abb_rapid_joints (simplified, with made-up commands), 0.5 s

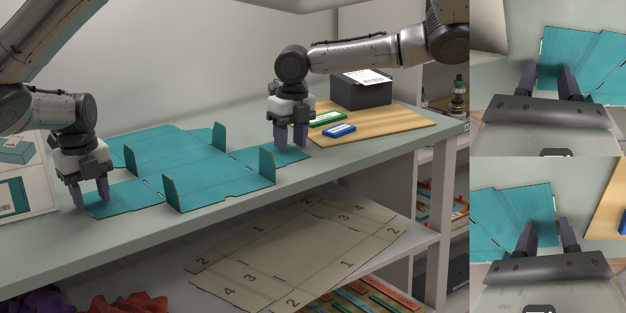R joints 15 33 -49 97 36 -79 48, 386 -198 22, 1 7 -100, -7 -100 -7, 39. L joints 30 44 -67 91 51 -66 41, 416 262 22, 0 -7 -100, -7 -99 7, 40. Torso joints 566. Base. Camera -766 697 603, 77 -50 -39, -56 -83 -5
T_ROB_R: MoveAbsJ [15.1,33.3,-49.2,96.5,36.0,-79.0,47.7], v10, fine, tool0;
T_ROB_R: g_MoveTo 39.5;
T_ROB_L: MoveAbsJ [29.6,44.0,-67.2,91.1,50.8,-66.4,41.1], v10, fine, tool0;
T_ROB_L: g_MoveTo 39.7;
Set_torso [566.3];
Set_base [0.0,0.0,0.0];

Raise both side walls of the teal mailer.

T_ROB_R: MoveAbsJ [15.3,31.2,-50.0,94.8,34.6,-78.6,48.1], v30, fine, tool0;
T_ROB_L: MoveAbsJ [29.4,41.9,-67.6,89.9,49.3,-66.8,42.2], v40, fine, tool0;
Set_base [0.0,0.1,0.0];
